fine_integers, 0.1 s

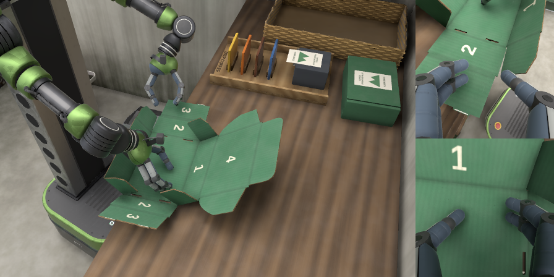R 499 -135 844, 57 16 -80, 45 -88 15, 58, tips 0 -38 144, 12 37 146, -12 37 146. L 335 85 870, 47 -62 -63, -81 -58 -4, 46, tips 0 32 145, 12 -31 147, -12 -31 147. Base. Camera 933 -601 1687, -36 56 -74, 84 54 0
49912,-13471,84435,-28776,-7754,-9814,5756,0,-3755,14438,1151,3707,14623,-1152,3716,14622,33536,8515,86964,22509,-11879,11056,4567,0,3176,14534,1151,-3094,14698,-1152,-3109,14689,0,0,0

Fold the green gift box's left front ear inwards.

49324,-13323,82864,-29000,-7924,-9597,8493,0,-6457,14392,1151,3744,14626,-1152,3705,14630,33630,8535,86916,22512,-11874,11041,4569,0,3204,14538,1151,-3087,14704,-1152,-3073,14723,-12,8,-3
